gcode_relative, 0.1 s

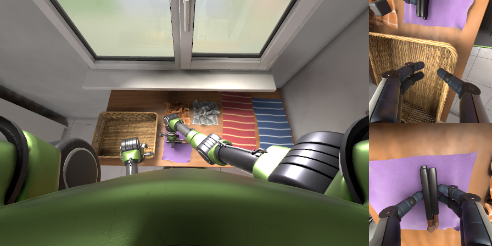R 336 82 32, 0 0 -100, 100 -3 0, 29, tips 0 -24 145, 12 23 147, -12 23 147. L 242 256 142, 37 0 -93, -93 0 -37, 24, tips 0 22 145, 12 -20 146, -12 -20 146. Base. Head 0 69. Camera 88 1 1027, 36 0 -93, 0 -100 0

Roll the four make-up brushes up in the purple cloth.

T1 G91 G1 X0.0 Y0.0 Z0.0 A0.0 B0.0 C0.0 S37.0
T1 M100 (thumb) 0.0 -1.8 0.0
T1 M100 (index) 0.0 1.7 0.0
T1 M100 (middle) 0.0 1.7 0.0
T2 G91 G1 X0.0 Y0.0 Z0.0 A0.0 B0.0 C0.0 S24.6
